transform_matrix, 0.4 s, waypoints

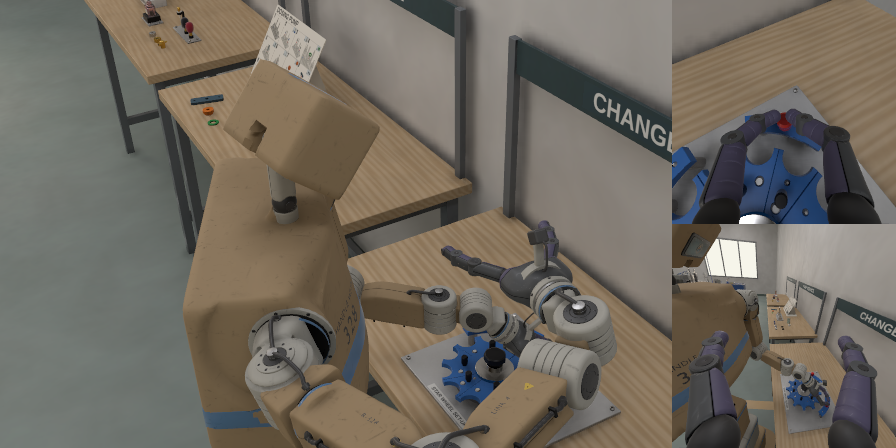R 321 -87 638, -29 95 -7, 96 29 2, 126, tips 0 -74 146, 0 74 147. L 514 220 101, 77 -6 -64, -8 -100 0, 5, tips 0 10 146, 0 -11 147. Base. Camera 144 -1128 1365, -4 84 -55, 100 0 -7
right matrix: -0.044 0.956 -0.290 0.321 0.058 0.292 0.954 -0.087 0.997 0.025 -0.069 0.638; gripper: 0.126; thumb: 0.000 -0.074 0.146; index: 0.000 0.074 0.147
left matrix: 0.639 -0.077 0.765 0.514 -0.048 -0.997 -0.060 0.220 0.768 0.001 -0.641 0.101; gripper: 0.005; thumb: 0.000 0.010 0.146; index: 0.000 -0.011 0.147
base: 0.000 0.000 0.000

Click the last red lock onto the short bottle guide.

right matrix: -0.044 0.956 -0.290 0.321 0.058 0.292 0.955 -0.087 0.997 0.025 -0.069 0.638
left matrix: 0.639 -0.077 0.765 0.513 -0.048 -0.997 -0.060 0.220 0.768 0.001 -0.641 0.094; gripper: 0.000; thumb: 0.000 0.005 0.145; index: 0.000 -0.006 0.146
